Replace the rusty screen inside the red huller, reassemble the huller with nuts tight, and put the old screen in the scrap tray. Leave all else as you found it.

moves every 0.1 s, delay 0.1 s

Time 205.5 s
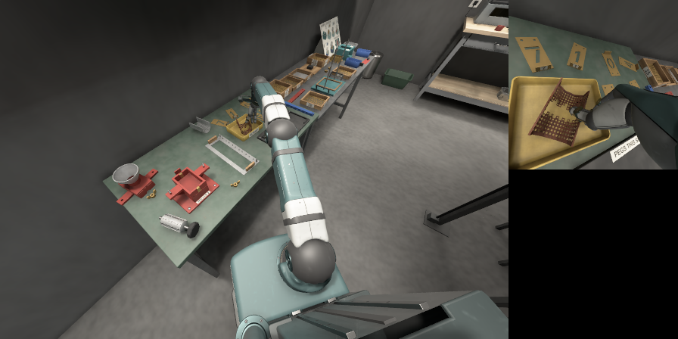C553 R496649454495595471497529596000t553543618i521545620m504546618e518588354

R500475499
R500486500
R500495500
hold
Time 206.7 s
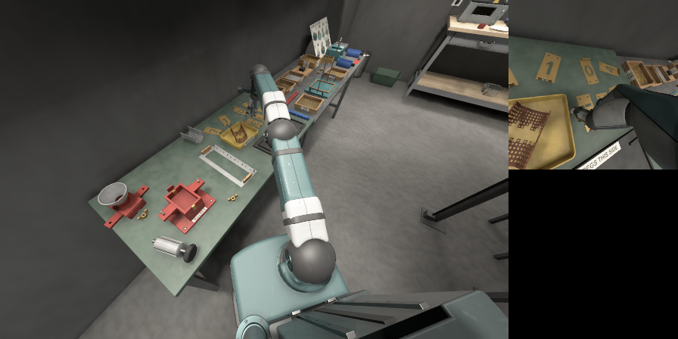C553 R496639454495595470497530595000t553543618i521545620m504546618e518589355

B525500488
R499499499
hold
hold
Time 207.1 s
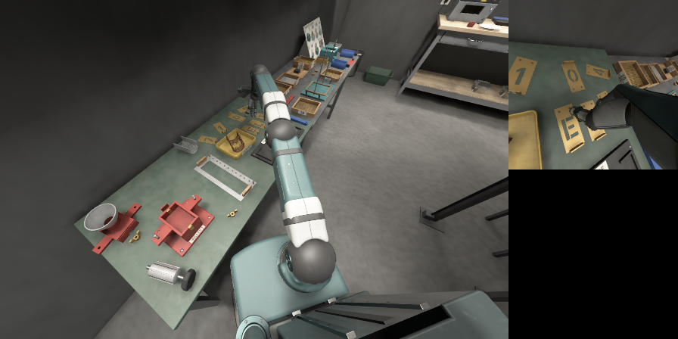C553 R496640454495595470497530595000t553544618i521545620m504546618e518589354

hold
hold
hold
hold
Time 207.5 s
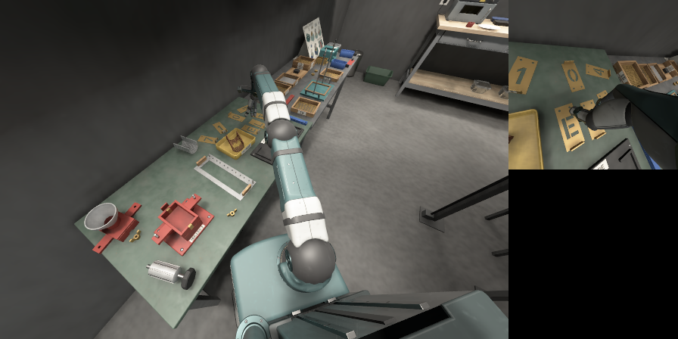C553 R496639454495595470497530595000t553544618i521545620m504546618e518589355

hold
hold
R488500498501496499500
R474499496501492499500
